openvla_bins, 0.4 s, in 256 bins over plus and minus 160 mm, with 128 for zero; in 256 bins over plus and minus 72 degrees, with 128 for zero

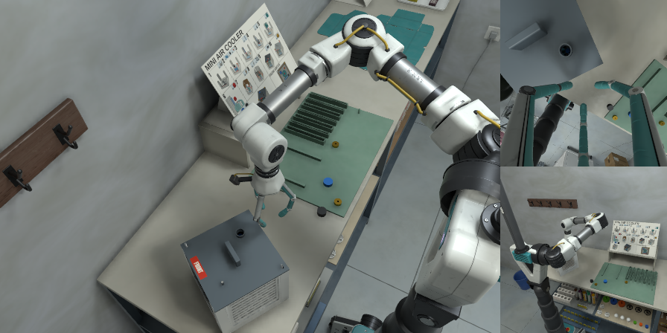R 53 134 1145, 6 63 78, 46 -70 54, 52, tips 0 -33 200, 28 16 200, -28 16 199. Base. Camera 1217, -7 -63 -78

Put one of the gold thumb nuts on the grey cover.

191 93 184 125 101 95 76 128 128 128 128 128 128 128 128 128 128 128 128
